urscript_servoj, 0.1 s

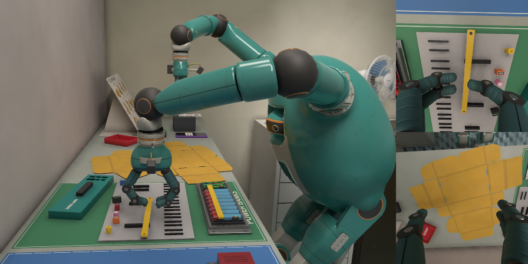R joints 154 64 -113 106 -55 76 151, 466 -130 210, 0 0 -100, 0 100 0, 126, tips 0 -75 146, 12 74 147, -12 74 147. L joints 112 82 -96 85 -76 74 23, 555 386 42, -1 0 -100, 100 -3 -1, 17, tips 0 18 130, 12 -17 131, -12 -16 131. Torso joints 392. Base. Camera 538 1155 386, -11 -97 -22, -99 10 3
servoj([2.6828, 1.1089, -1.9636, 1.8487, -0.9677, 1.3342, 2.6298]) # right
rq_move(0) # right
set_thumb([0.000, -0.075, 0.146]) # right
set_index([0.012, 0.074, 0.147]) # right
set_middle([-0.012, 0.074, 0.147]) # right
servoj([1.9461, 1.4238, -1.6798, 1.4877, -1.3247, 1.2978, 0.4049]) # left
rq_move(220) # left
set_thumb([0.000, 0.018, 0.130]) # left
set_index([0.012, -0.017, 0.131]) # left
set_middle([-0.012, -0.016, 0.131]) # left
set_torso([0.392])
set_base([0.000, 0.000, 0.0000])

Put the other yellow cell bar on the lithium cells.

servoj([2.6840, 1.1103, -1.9630, 1.8497, -0.9670, 1.3346, 2.6300]) # right
servoj([1.9304, 1.3981, -1.6762, 1.4349, -1.3291, 1.2862, 0.3695]) # left
set_index([0.012, -0.016, 0.131]) # left
set_base([0.000, 0.000, 0.0001])
